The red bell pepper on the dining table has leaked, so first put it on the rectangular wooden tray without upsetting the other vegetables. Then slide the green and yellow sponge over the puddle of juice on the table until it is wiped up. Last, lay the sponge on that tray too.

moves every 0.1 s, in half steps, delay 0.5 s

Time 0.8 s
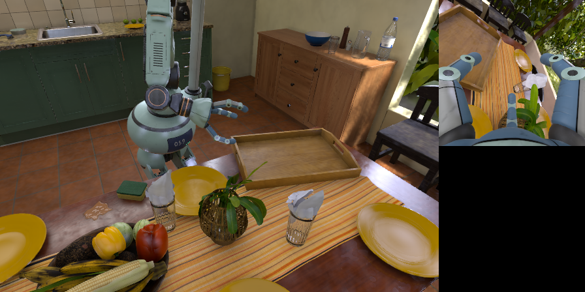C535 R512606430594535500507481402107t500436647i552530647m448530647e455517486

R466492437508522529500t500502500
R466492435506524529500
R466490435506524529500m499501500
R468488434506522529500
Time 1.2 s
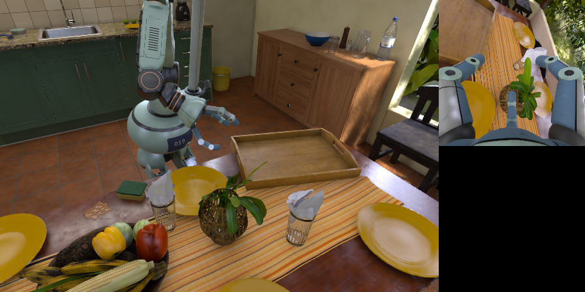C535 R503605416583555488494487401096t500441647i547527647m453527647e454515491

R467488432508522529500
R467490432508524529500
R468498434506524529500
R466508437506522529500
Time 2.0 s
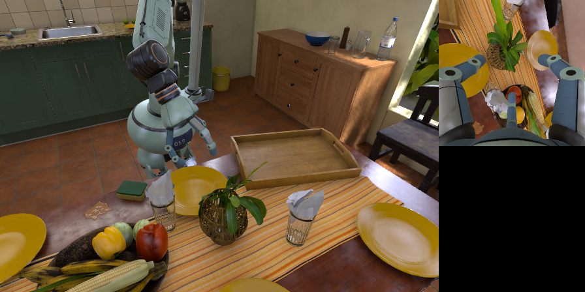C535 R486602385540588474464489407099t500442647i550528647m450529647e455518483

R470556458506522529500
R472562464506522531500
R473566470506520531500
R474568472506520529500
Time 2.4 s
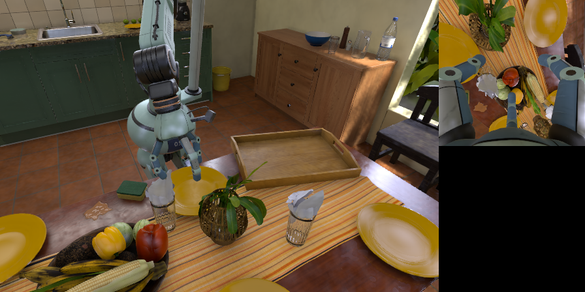C535 R477609372515596475452485413099t500442647i550528647m450529647e457526472

R477564477505520528500
R483554482504516524500
R489536489502510516500
hold
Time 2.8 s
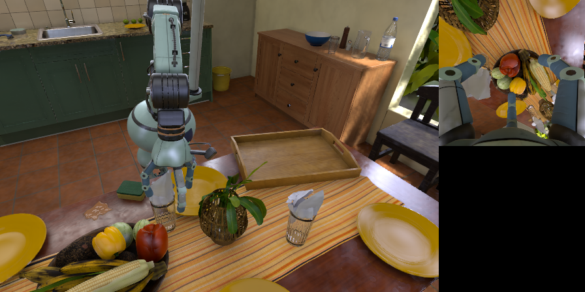C535 R470620365493598480444479420099t500442647i550528647m450529647e460534463

hold
hold
R498504501t500501500m501500500
R488520501t500503500i497499500m503498500
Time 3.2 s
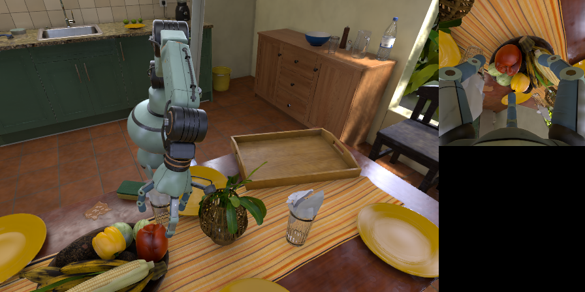C535 R465633361472595486439471427099t500442647i550528647m450529647e465547452

R478536502t500507500i492496500m509495500
R471550502499500498500t500502500i497499500m503498500
R469558502499502496500t500498500i501501500m498501500
R471560502
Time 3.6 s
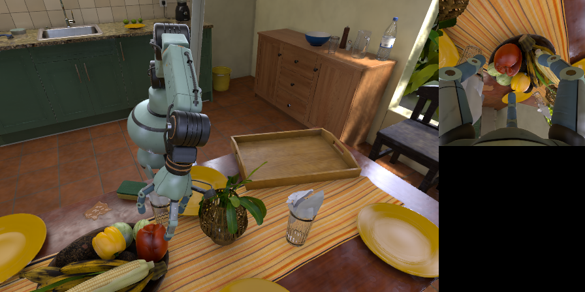C535 R465634360470594486438470427099t500442647i550528647m450529647e465549451

R475556501499500498500
R482548501
R488538501499500498500
R494520500
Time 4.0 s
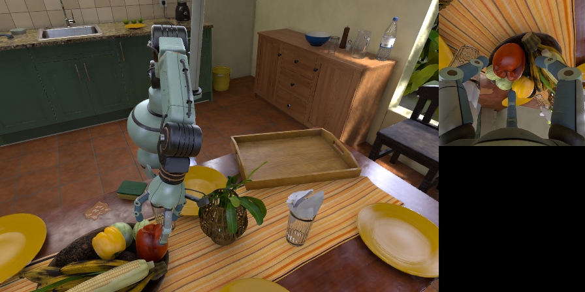C535 R460643361471595486438470427089t500447647i546526647m455526647e464550450

hold
R500500500
Rt500506500i496497500m505497500
Rt500512500i491494500m510494500
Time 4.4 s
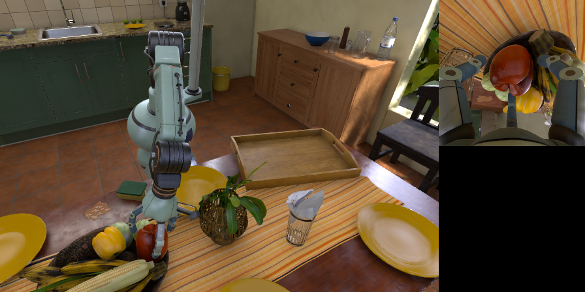C535 R455654361472595486437471428097t500443647i549528647m451528647e462554447

Ri491494500m510494500
Rt500510500i490495500m510494500
Rt500503500i497499500m502499500
Rt500504499i495497499m506497499
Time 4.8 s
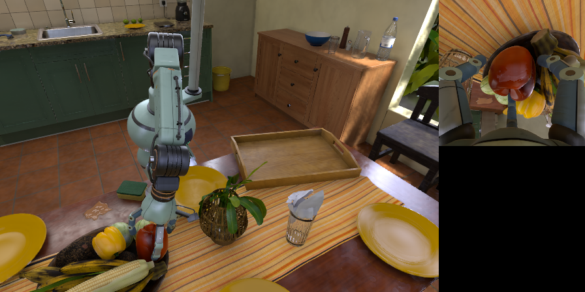C535 R454656361473595486437471428097t500443647i549528647m451528647e461555446

Rt500508498i489494498m511493498
Rt500511498i486491497m515491497
Rt500510498i486492497
R500498500
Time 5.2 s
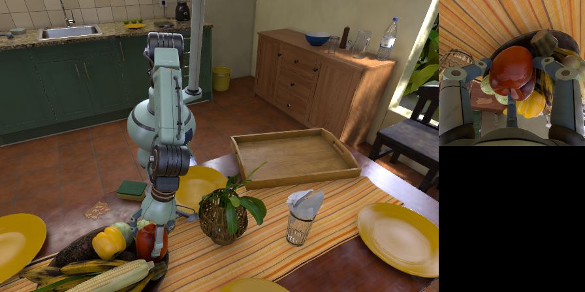C535 R454656361473595486437471428078t500454647i541523647m459524647e461555446

R500494500
R502490499
R502486499m513493497
R504482501
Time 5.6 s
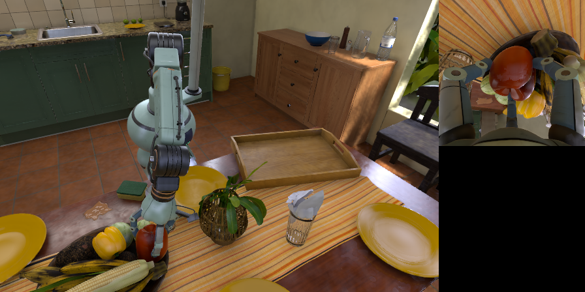C535 R454656361473595486437471428075t500455647i540523647m460523647e461555446

R506476500
R511470501
R511470501
R506482500
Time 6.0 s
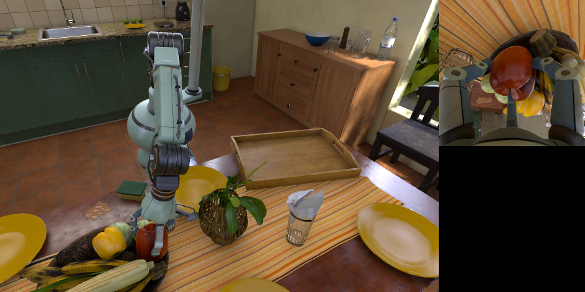C535 R455654361473595486437471428074t500455647i540522647m461522647e461554447

hold
hold
hold
R509476502
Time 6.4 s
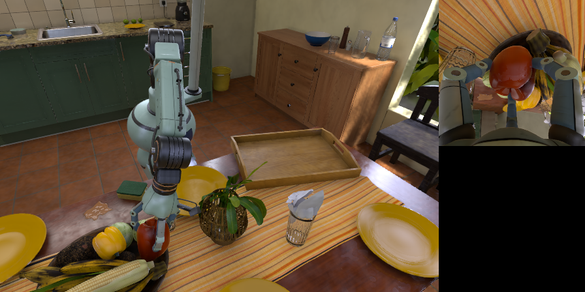C535 R456649361473595486437471428074t500455647i540522647m461522646e462552448

R517454502
R521434502
R523424502
R524410504496500499500
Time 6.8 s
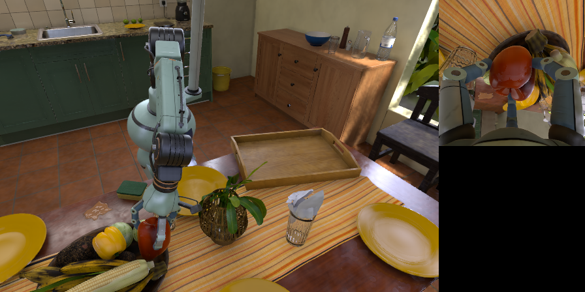C535 R457648361473595486437471428074t500455646i540522647m461522646e462551449

R522400506491500498500
R525398514491500498500
R529400521491500498500
R539410535489500499500
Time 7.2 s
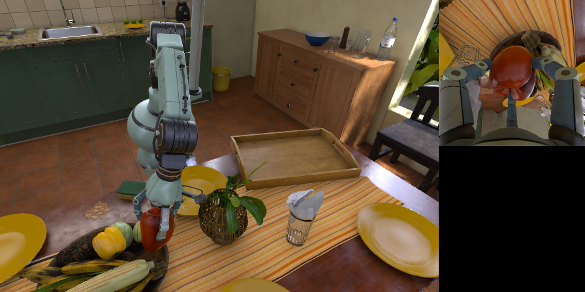C535 R460637361473595486437471428074t500455646i540522647m461522646e463548451

R547422551491500496500
R553438564493496489500
R555452572497492482500m512492497
R559468579498492478500
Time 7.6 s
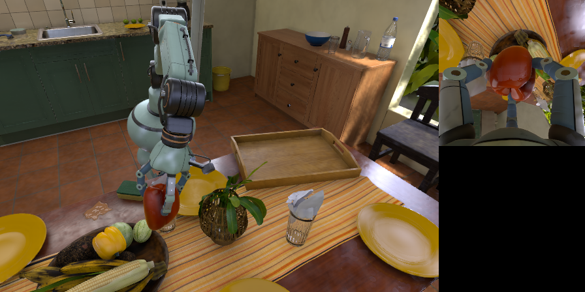C535 R467613364474594479437467430074t500455646i540522647m461522646e464537461

R560480583498490476500
R560492585499490475500
R560500585499490475500
R562506583499490475500
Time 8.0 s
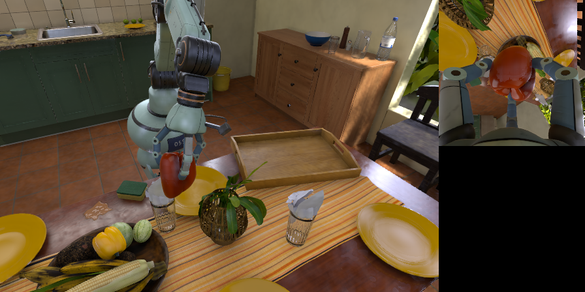C535 R478599377482595473436468430074t500455646i540522647m461522646e464524476

R563510580499490475500
R567514577498490476500
R570520574498490478500
R573524571502488477500
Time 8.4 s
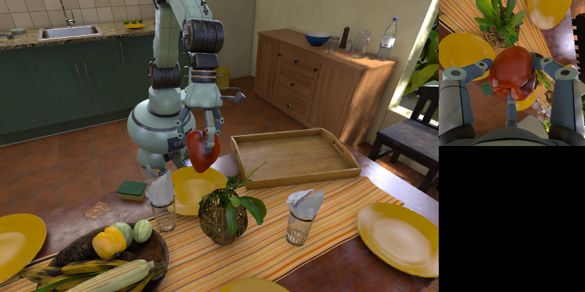C535 R491597393499596471436477426074t500455646i540522647m461522646e462517489

R576526566504488476500
R577530562506488478500
R578534559509486481500
R581538555512486482500
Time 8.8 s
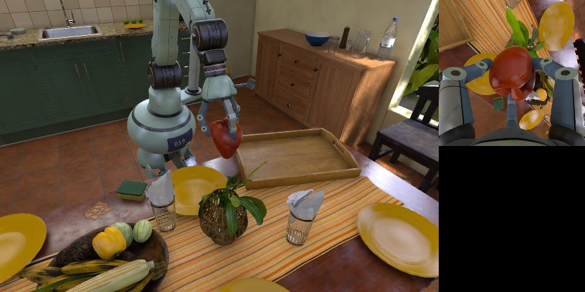C535 R508600412520593469439487422074t500455646i539522647m461522646e458511505

R583540552511486480500
R580542551511486480500
R582544548511486480500
R582546544510486483500
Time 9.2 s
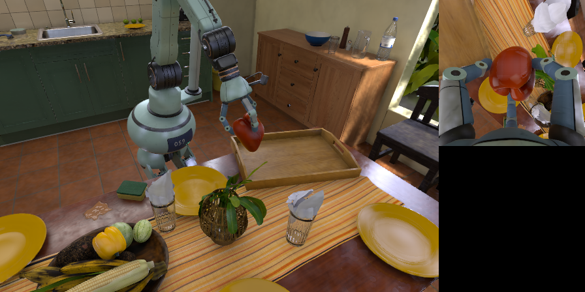C535 R525607427537590476446500416074t500455646i539522647m461522646e458510507

R584550541510486483500
R583550539511486480500
R581552540511486480500
R583554538511486480500
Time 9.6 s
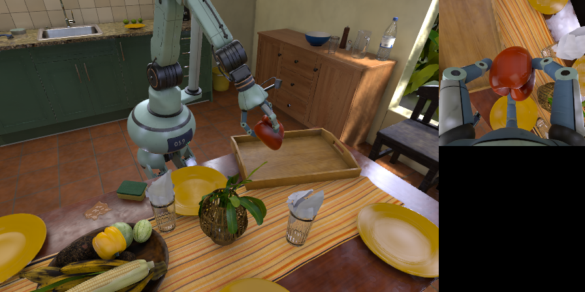C535 R541614437549586486454512412074t500455646i539522647m461522646e462512503

R582556536511486480500
R578558535510488483500i488492498m513493498
R575558533508490485500
R570556529503494489500
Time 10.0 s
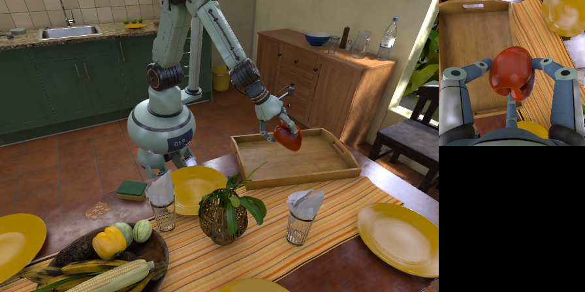C535 R560625447561579498465524409074t500455646i539522647m461522646e472517496

R565556526
R562558522
R557558520
R545552515
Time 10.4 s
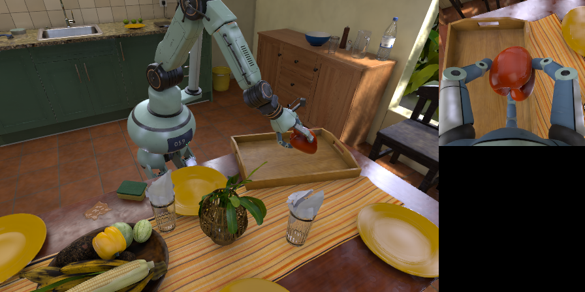C535 R577637456570571509477535409074t500455646i539522647m461522646e485527488

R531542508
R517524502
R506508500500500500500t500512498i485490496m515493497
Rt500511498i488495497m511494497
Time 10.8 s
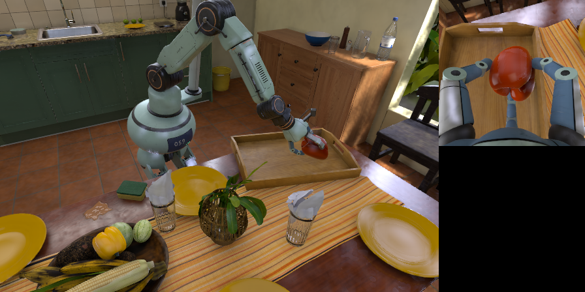C535 R591650461572568511480536409074t500455646i539522647m461522646e497538485

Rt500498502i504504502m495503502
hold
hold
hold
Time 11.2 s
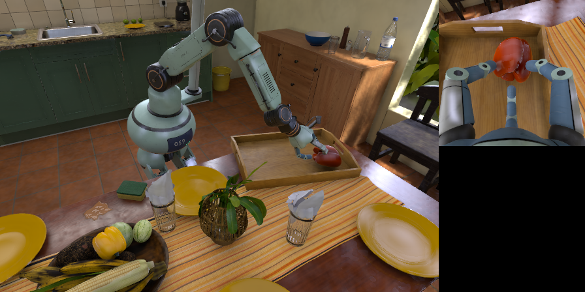C535 R597657463572568511480536409053t500463645i530516645m471516645e504545483

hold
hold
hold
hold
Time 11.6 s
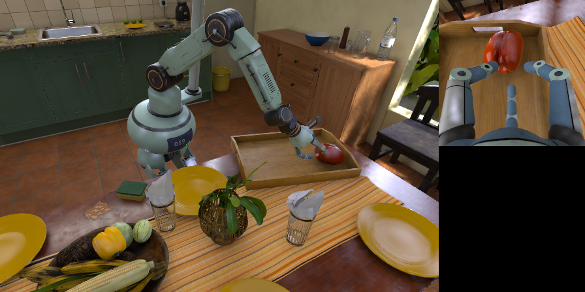C535 R597657463572568511480536409054t500464647i530517646m470517646e504545483

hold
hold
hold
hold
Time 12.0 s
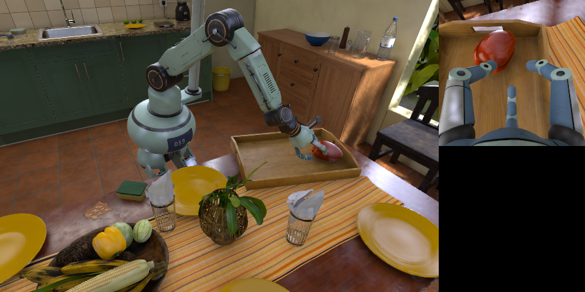C535 R597657463572568511480536409058t500462647i532518647m468518646e504545483

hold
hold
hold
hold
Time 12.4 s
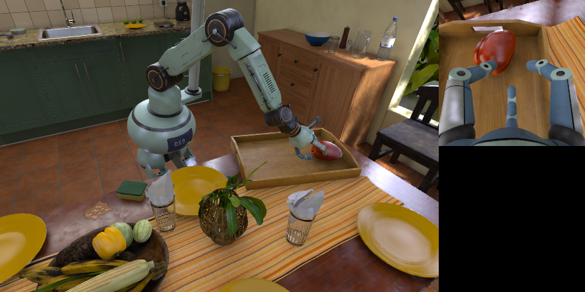C535 R597657463572568511480536409058t500462647i532518647m468518646e504545483

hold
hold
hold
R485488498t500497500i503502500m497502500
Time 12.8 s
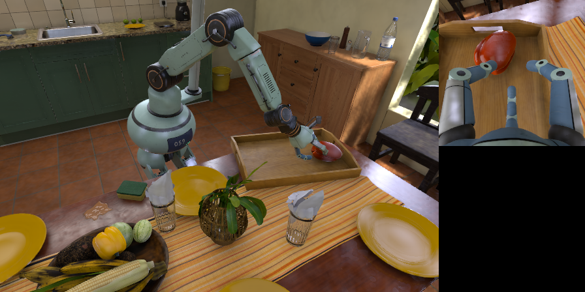C535 R597657463572568511480536409058t500462647i532518647m468518646e504545483

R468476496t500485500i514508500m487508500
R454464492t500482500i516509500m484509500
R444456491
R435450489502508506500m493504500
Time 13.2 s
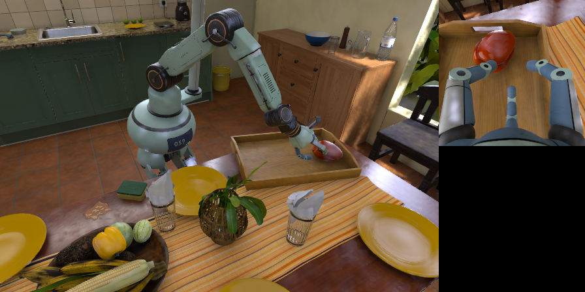C535 R597657463572568511480536409058t500462647i532518647m468518646e504545483

R427450485503516512500
R415462484506522515500
R403478479505526519500
R397490478506528521500
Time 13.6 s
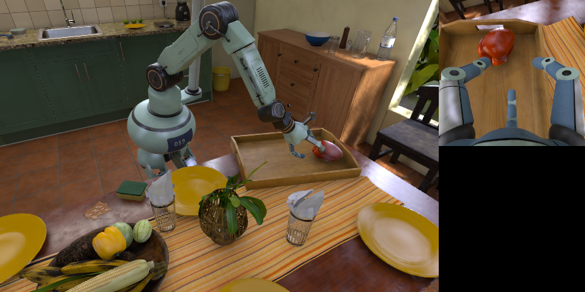C535 R589651462572568511480536409086t500448647i544525647m456525647e500540484

R394496477505528519500
R394502477505528519500
R392506478506530521500
R394506477506530521500
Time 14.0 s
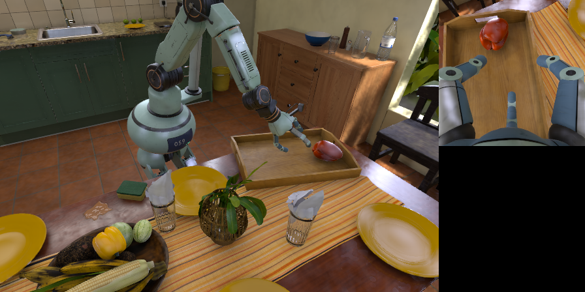C535 R569641457566575502462536415095t500444647i548528647m452527647e484526489

R396506476506528521500
R396508476504528522500
R396508475504530522500
R396510475506530521500
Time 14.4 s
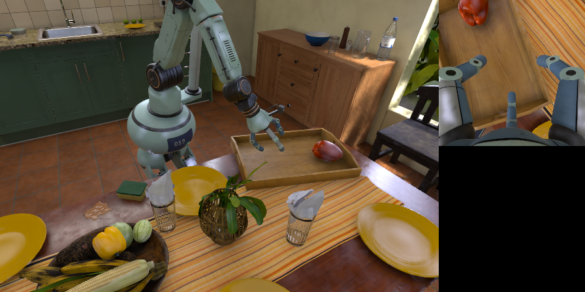C535 R548641453556583494443533425095t500444647i548528647m452528647e476520493

R394512475505528519500
R394510475505526517500
R394510475504526515500
R393512473503524512500
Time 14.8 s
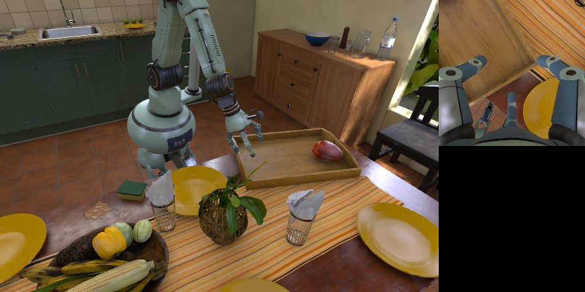C535 R522642447539591486422525443095t500444647i548528647m452528647e466515498

R393512473503524510500
R393512473501522510500
R393512471503522510500
R393514473503522510500
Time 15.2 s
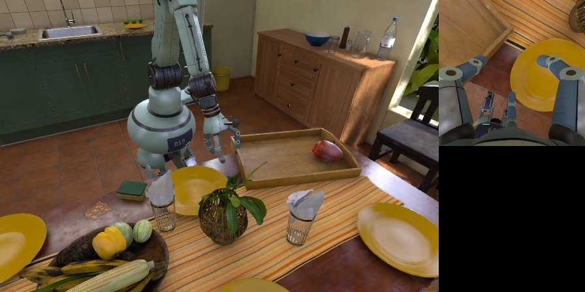C535 R499644442525596484410517461095t500444647i548528647m452528647e461513499

R393514471503522510500
R393516473503522510500
R394520475503522510500
R396526475503522510500
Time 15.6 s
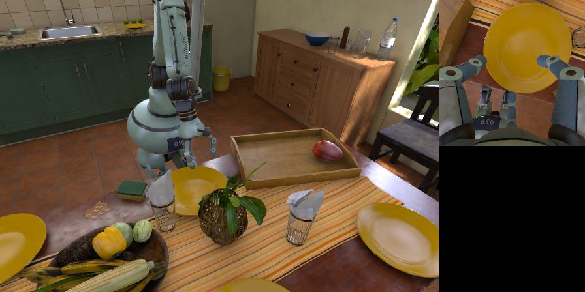C535 R475646436517597483403512477095t500444647i548528647m452528647e457513497

R396530475500522508500
R401534477500522508500
R408538482503522510500
R426538487502516508500
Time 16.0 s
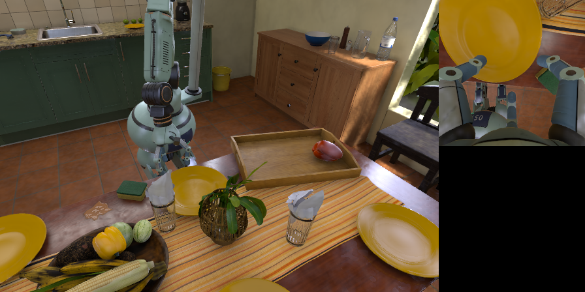C535 R455649432509598483401508491095t500444647i548528647m452528647e454514492

R450532491502512506500
R474518497
hold
hold
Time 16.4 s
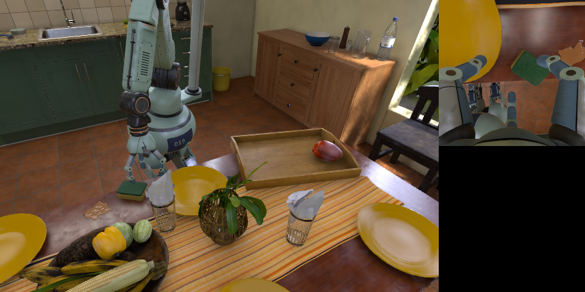C535 R433655427501599483400503508095t500444647i548528647m452528647e448518482

hold
R498514499
R498528499
R497536497
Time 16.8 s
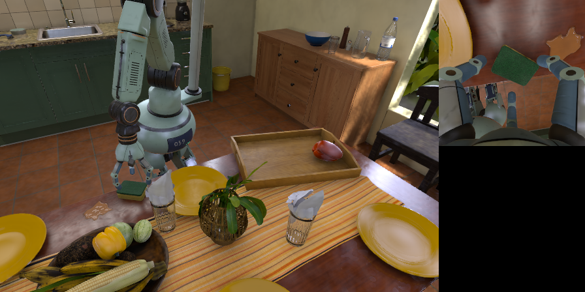C535 R423661426497599485401500515095t500444647i548528647m452528647e444522474

R497540497t500506500i495497500m505497500
R498534499t500512500i489494500m511494500
R498524499t500512500
R500514500t500511500i490494500m510494500
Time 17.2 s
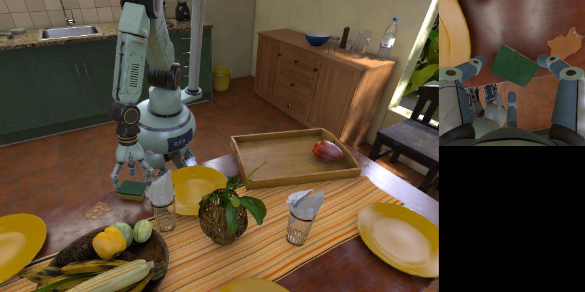C535 R423664426497599485401499515095t500444647i548528647m452528647e443524472

R500504500t500512500i490494500m510494500
Rt500512500i490494500m510494500
Rt500505499i494497499m506496499
Rt500510497i487493497m513493497
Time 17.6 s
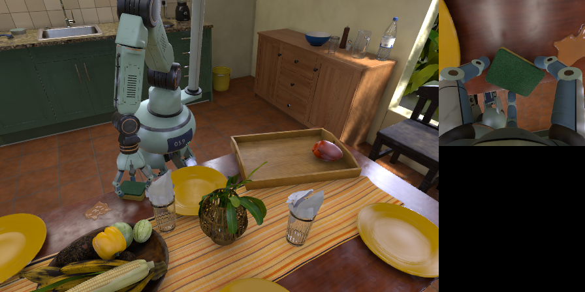C535 R422671425497599485401499515077t500454647i540523647m460523647e442529466

Rt500514496i483490495m517490495
hold
Ri486492496m514492496
Rt500511497i487493496m513492496
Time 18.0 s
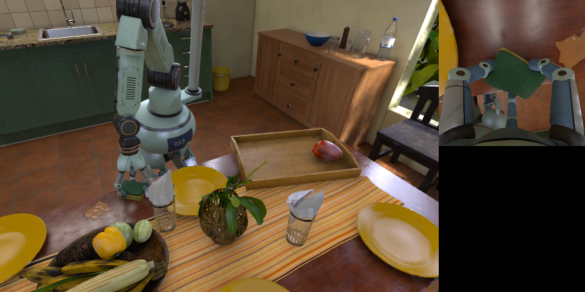C535 R423672425497599485401500515063t500461648i535520647m465520647e441529465

Rm512493496
R495502497t500508498i490495497m510494497
R478502489t500506499i493496498m507496498
R462502481t500504500i495498499m505497499
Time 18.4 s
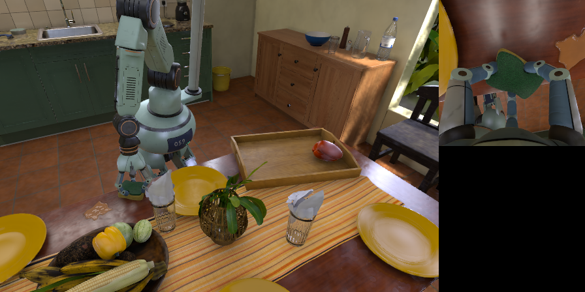C535 R422672425497599485401500515048t500468646i527515645m473516646e441529465

R450502476t500503500i497499500m504498500
R445500472t500503500i498499500m503499500
R442502470t500503499i498499500m503499499
R444502468t500503499
